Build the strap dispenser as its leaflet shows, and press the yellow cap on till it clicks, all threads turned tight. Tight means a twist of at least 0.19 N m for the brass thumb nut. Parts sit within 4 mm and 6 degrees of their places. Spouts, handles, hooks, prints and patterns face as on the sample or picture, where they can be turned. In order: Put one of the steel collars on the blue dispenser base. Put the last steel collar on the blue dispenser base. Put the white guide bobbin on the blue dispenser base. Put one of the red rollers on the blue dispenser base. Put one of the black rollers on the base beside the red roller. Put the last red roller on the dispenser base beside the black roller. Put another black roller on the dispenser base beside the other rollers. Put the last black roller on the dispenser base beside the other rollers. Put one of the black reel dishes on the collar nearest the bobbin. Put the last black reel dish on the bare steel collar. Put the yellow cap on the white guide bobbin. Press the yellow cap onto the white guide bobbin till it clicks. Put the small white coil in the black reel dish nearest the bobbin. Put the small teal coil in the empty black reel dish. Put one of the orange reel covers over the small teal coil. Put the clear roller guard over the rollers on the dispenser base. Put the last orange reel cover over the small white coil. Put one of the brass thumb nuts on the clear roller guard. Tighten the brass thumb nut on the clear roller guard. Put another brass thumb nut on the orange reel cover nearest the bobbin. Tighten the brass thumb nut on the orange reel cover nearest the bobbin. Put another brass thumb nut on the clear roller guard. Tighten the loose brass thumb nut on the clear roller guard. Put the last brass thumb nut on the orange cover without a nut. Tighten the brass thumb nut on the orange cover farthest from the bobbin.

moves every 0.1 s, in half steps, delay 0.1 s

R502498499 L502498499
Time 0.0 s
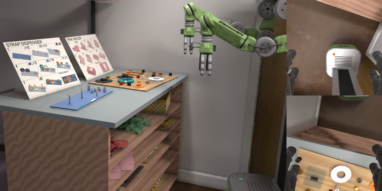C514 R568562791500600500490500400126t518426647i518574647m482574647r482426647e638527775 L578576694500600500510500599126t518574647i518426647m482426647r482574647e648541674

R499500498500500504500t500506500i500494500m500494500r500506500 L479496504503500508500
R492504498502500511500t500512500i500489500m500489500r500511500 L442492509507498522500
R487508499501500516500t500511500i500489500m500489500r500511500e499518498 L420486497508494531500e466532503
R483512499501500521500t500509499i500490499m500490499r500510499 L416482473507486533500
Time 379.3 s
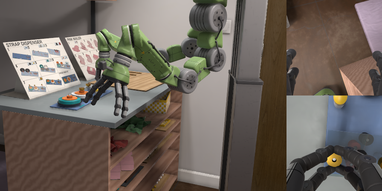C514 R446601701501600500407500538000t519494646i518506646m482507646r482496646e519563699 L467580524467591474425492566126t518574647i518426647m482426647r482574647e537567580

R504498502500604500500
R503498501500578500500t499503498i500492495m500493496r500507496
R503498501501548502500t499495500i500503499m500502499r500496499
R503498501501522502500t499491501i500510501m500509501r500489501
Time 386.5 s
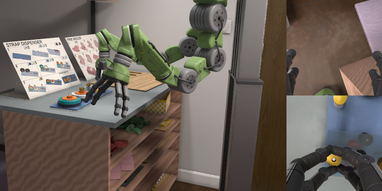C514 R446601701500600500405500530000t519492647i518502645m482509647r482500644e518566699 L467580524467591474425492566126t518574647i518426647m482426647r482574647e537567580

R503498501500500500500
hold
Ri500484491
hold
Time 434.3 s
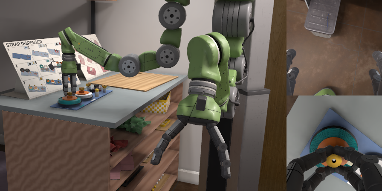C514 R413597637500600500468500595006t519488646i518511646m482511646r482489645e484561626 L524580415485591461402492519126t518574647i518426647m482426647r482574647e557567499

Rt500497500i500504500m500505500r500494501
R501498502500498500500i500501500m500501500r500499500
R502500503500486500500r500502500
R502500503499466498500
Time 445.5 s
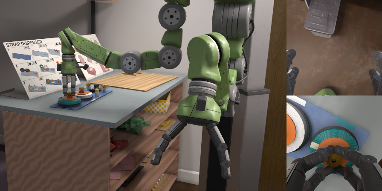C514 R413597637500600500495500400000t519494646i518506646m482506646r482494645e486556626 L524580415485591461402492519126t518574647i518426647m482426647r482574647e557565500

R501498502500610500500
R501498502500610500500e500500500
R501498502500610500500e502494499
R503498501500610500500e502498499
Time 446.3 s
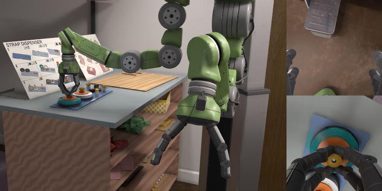C514 R413597637500600500401500515000t519494646i518506646m482506646r482494645e486557626 L524580415485591461402492519126t518574647i518426647m482426647r482574647e557566500

R503498501498610501500
R500498500500610500500
R502498499500592500500t499503498i500494498m500495498r500503499
R502498499500562500500t499499500i500501500m500501500r500497501
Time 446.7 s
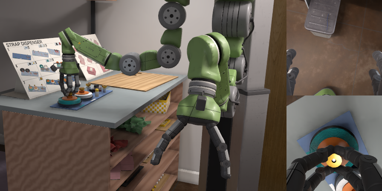C514 R413597637500600500444500583000t519494646i518506646m482506646r482494645e484561626 L524580415485591461402492519126t518574647i518426647m482426647r482574647e557566500

R502498499500534500500t499494500i500506500m500506500r500492501
Rt500492500i500508500m500508500r500490501
R501498502500502500500t500490500i500510500m500511500r500487501
Rt500494500i500509501r500491501
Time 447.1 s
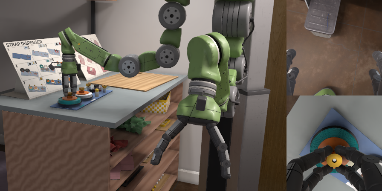C514 R413597636500600500463500593008t519487646i518512646m482512646r482486646e484561626 L524580415485591461402492519126t518574647i518426647m482426647r482574647e557566500

Rt500498500i500504500m500503500r500498500
R503500501500492500500r500503500
R503500501500478500500i500499500
R501500502500452500500
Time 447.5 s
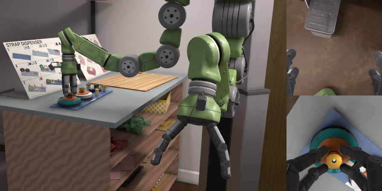C514 R413597637500600500459500591018t519483647i518517646m482517646r482482646e484561626 L524580415485591461402492519126t518574647i518426647m482426647r482574647e557566500

R501498502501418502500
R503498501500398500500
R503498501500392500500
R501498502500390500500
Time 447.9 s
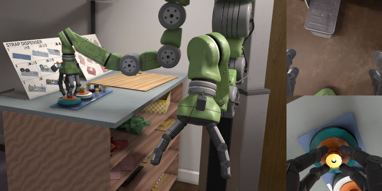C514 R413597637500600500413500549017t519483647i518517646m482517646r482484646e485558626 L524580415485591461402492519126t518574647i518426647m482426647r482574647e557566500

R503500501500390500500
R503500501500392500500
R501498502500392500500
R501498502500390500500
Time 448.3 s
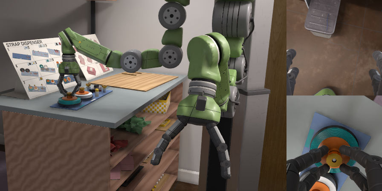C514 R413597637500600500405500469017t519483647i518517646m482517646r482484646e486555626 L524580415485591461402492519126t518574647i518426647m482426647r482574647e557566500

R501498502500390500500
R503500501500392500500
R503500501500392500500
R503498501500390500500
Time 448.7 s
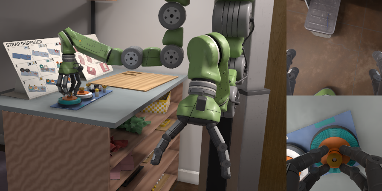C514 R413597637500600500459500409017t519483647i518517646m482517646r482484646e487551625 L524580415485591461402492519126t518574647i518426647m482426647r482574647e557566500

R501498502500390500500
R501498502500392500500
R502498499500390500500e504472500 Le499502498
R502498499500390500500e502482499
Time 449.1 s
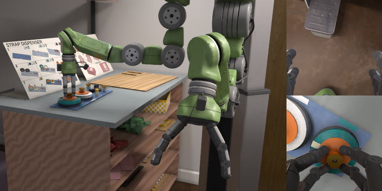C514 R413597637500600500540500408017t519483647i518517646m482517646r482484646e488546625 L524580415485591461402492519126t518574647i518426647m482426647r482574647e557566499

R503500501500390500500
R503500501500390500500e500500500
R501498502498392501500e498506501
R501498502500392500500
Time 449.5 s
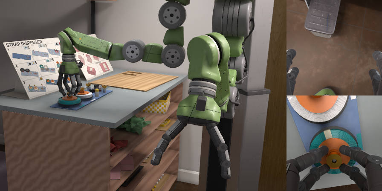C514 R413597637500600500595500469017t519483647i518517646m482517646r482484646e488546625 L524580415485591461402492519126t518574647i518426647m482426647r482574647e557567499

R501498502500390500500e499500498 Le499498498
R502498499500390500500
R503498501500390500500e500502500 Le500498500
R503500501500390500500t500505500i500495500m500496500r500504500e500506500
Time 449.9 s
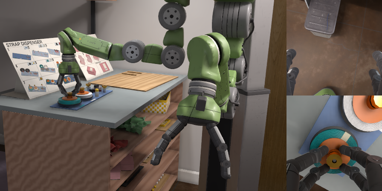C514 R413597637500600500587499549017t519483647i518517646m482517646r482484646e488545625 L524580415485591461402492519126t518574647i518426647m482426647r482574647e557567499

R501500502500392500500
R501498502500416500500t500505500i500495500r500505500
R503498501498458501500t500505500i500495500m500496500r500505500
R503500501t500505500i500495500r500505500
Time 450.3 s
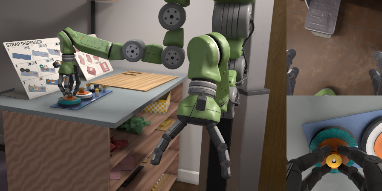C514 R413597637500600500536500593007t519489647i518512647m482513646r482488647e488544625 L524580415485591461402492519126t518574647i518426647m482426647r482574647e557567499

R501498502500500500500t500505500i500495500m500496501r500505500
Rt500505500i500495500m500496501r500505500
Rt500499500i500496500m500496500r500506500
Rt500501499i500498499r500503499
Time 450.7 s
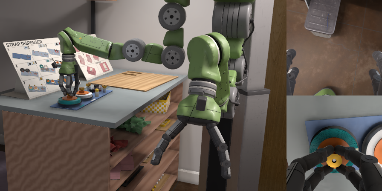C514 R413597637500600500535500594000t519493647i518507647m482509647r482491647e488544625 L524580415485591461402492519126t518574647i518426647m482426647r482574647e557567499

R503500501500524500500t500507497i500491496m500492496r500509496
R501500502500566500500t500512495i500486492m500486493r500514492
R501500502500594500500i500486493
R501498502500602500500i500485492m500486493r500513493
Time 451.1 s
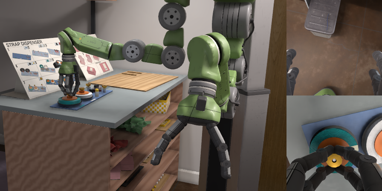C514 R413597637501600500563500577000t519494647i518506646m482507646r482495646e488546625 L524580415485591461402492519126t518574647i518426647m482426647r482574647e557567499

R501498502500604500500t500512494i500483491m500485492r500515492
R501498502500604500500t500513493i500482490m500483491r500517491
R501498502500604500500t499514493i500481490m500482491
R501498502500604500500
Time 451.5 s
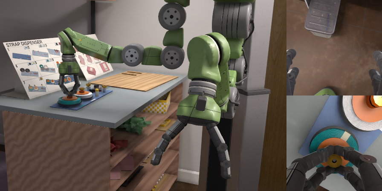C514 R413597637501600500600500510000t519495646i518505646m482507646r482495646e487551625 L524580415485591461402492519126t518574647i518426647m482426647r482574647e557567499

R501498502500604500500
R503498501500604500500r500517491
R503498501500604500500
R501498502500604500500
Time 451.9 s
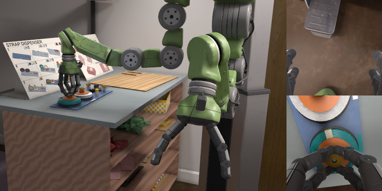C514 R413597637500600500577500436000t519495646i518505646m482506646r482495646e486555626 L524580415485591461402492519126t518574647i518426647m482426647r482574647e557567499

R501498502500604500500
R503498501500604500500e497504499
R501498502500604500500e500494500
R501498502500604500500e500496500
